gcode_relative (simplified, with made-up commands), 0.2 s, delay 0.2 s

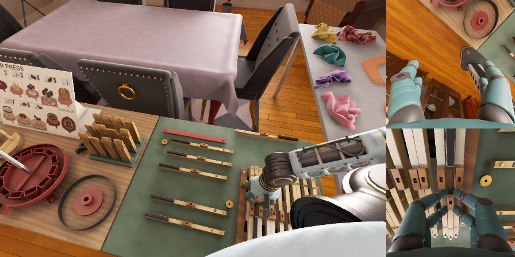R 224 -319 65, 0 0 -100, 60 80 0, 8, tips 19 -12 131, 19 12 131, -19 11 131, -19 -12 131. L 338 408 371, 0 0 -100, 0 -100 0, 112, tips 19 66 131, 19 -66 131, -19 -66 131, -19 66 131. Base. Camera 120 -30 729, 56 -25 -79, -41 -91 0

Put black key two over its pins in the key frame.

T1 G91 G1 X0.7 Y-0.6 Z-0.6 A0.0 B0.0 C0.0 S16.0
